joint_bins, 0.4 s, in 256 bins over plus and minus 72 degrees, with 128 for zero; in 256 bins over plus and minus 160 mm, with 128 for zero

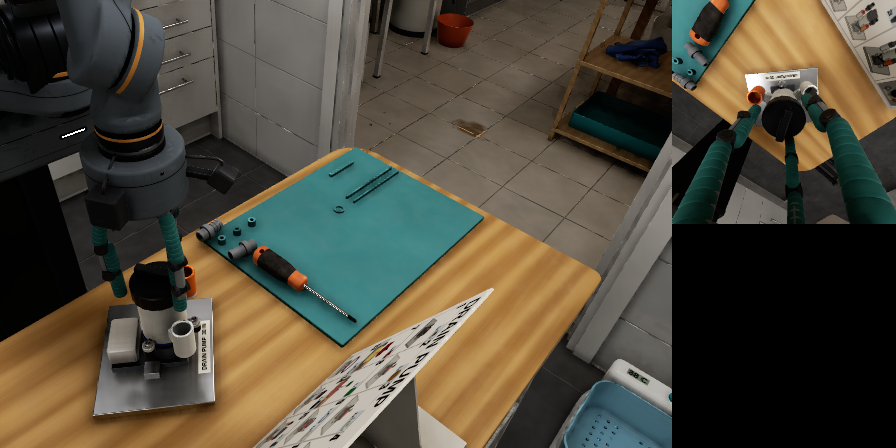R joints -36 46 12 136 -10 37 71, 433 51 152, 0 0 -100, 100 0 0, 73. Torso joints 776. Base. Camera 880 -180 672, -47 60 -65, 74 67 8

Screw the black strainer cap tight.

140 110 125 133 128 126 54 145 128 128 128 128
